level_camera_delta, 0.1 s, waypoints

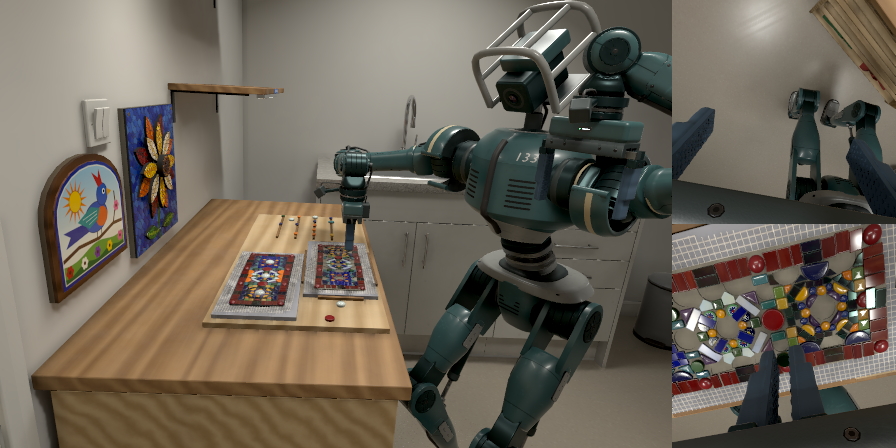R 55 386 1088, 0 100 1, -2 -1 100, 10. L 372 142 647, 0 100 0, -55 0 84, 110. Base. Camera 449, 2 29 96, 100 -5 0

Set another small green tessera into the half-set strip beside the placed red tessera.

R500514498498500500490 L500500499 B500500500
